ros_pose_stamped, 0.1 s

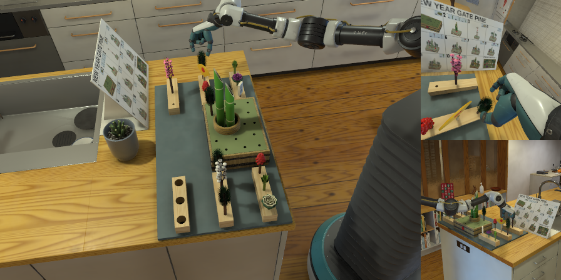R 408 -804 186, 23 12 -97, 46 -89 0, 34, tips 15 13 124, 15 81 125, 6 44 74, -10 40 66, -21 39 60. Base. Camera 994 332 1054, -31 -60 -74, -85 52 -6
pose: {position: {x: 0.4079, y: -0.8042, z: 0.1860}, orientation: {x: -0.963, y: -0.236, z: -0.127, w: 0.033}}
gripper: {position: 0.0343}
thumb: {thumb_x: 0.0152, thumb_y: 0.0129, thumb_z: 0.1243}
index: {index_x: 0.0152, index_y: 0.0806, index_z: 0.1253}
middle: {middle_x: 0.0065, middle_y: 0.0437, middle_z: 0.0742}
ring: {ring_x: -0.0099, ring_y: 0.0402, ring_z: 0.0660}
little: {little_x: -0.0211, little_y: 0.0387, little_z: 0.0599}
base: {forward: 0.0000, left: 0.0000, turn_left: 0.000}

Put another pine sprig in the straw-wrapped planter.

pose: {position: {x: 0.4075, y: -0.8039, z: 0.1736}, orientation: {x: -0.963, y: -0.236, z: -0.127, w: 0.032}}
gripper: {position: 0.0341}
thumb: {thumb_x: 0.0153, thumb_y: 0.0126, thumb_z: 0.1243}
index: {index_x: 0.0152, index_y: 0.0808, index_z: 0.1253}
middle: {middle_x: 0.0065, middle_y: 0.0439, middle_z: 0.0737}
ring: {ring_x: -0.0099, ring_y: 0.0403, ring_z: 0.0657}
little: {little_x: -0.0208, little_y: 0.0386, little_z: 0.0599}
base: {forward: 0.0000, left: 0.0001, turn_left: 0.000}
